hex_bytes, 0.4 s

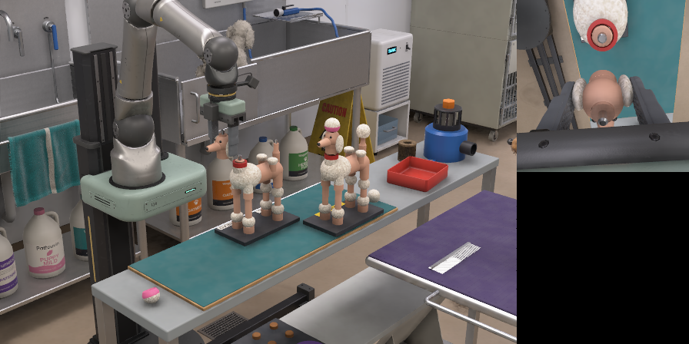R -88 612 1688, 0 100 -1, 68 0 -73, 56. Base. Camera 867, 0 37 93, 100 1 0

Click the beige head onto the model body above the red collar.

A348267DA7FF80F78B987800800800
